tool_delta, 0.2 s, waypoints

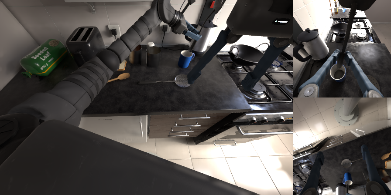R 186 197 190, 0 100 0, -99 0 16, 124. L 281 282 618, 86 49 13, 3 21 -98, 17. Camera 1416, 0 82 57, 100 0 0

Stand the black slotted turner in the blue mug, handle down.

L484496514500500500483
